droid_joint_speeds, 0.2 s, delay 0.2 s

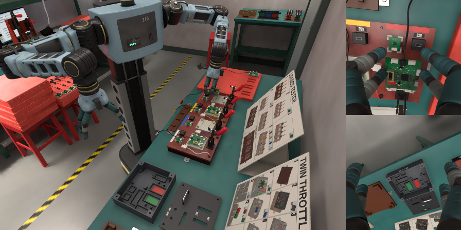R joints 80 79 -73 113 -89 97 123, 417 -359 258, 0 0 -100, 0 100 0, 112, tips 19 -66 131, 19 66 131, -19 66 131, -19 -66 131. L joints 59 74 -81 124 78 -76 -10, 350 256 101, -8 -9 -99, -50 86 -4, 47, tips 19 32 131, 19 -31 131, -19 -33 131, -19 32 131. Torso joints 757. Base. Camera 981 -472 707, -62 46 -64, 62 78 -5

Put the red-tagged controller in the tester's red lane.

[0.00, 0.00, 0.00, 0.00, 0.00, 0.00, 0.00, 0.00, 0.000, 0.000, 0.000, 0.000, 0.000, 0.000, 0.000, 0.000, 0.000, 0.000, 0.000, 0.000, -0.01, 0.01, 0.01, -0.01, 0.00, 0.02, -0.01, 0.58, 0.000, 0.000, 0.000, 0.000, 0.000, 0.000, 0.000, 0.000, 0.000, 0.000, 0.000, 0.000, 0.000, 0.000, 0.000, 0.00]
